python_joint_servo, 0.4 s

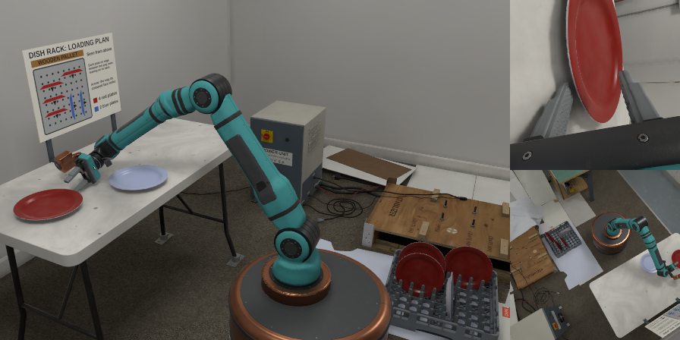R joints -12 29 95 74 77 -33, 816 381 779, -16 92 -35, -6 34 94, 52. Base. Camera -659 1268 1574, 53 -74 -42, -81 -59 0
arm.servo_j([-0.217, 0.511, 1.665, 1.299, 1.337, -0.569])
arm.gripper.move(0.052)
base.move(0.000, 0.000, 0.000)

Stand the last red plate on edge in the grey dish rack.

arm.servo_j([-0.238, 0.512, 1.665, 1.310, 1.320, -0.565])
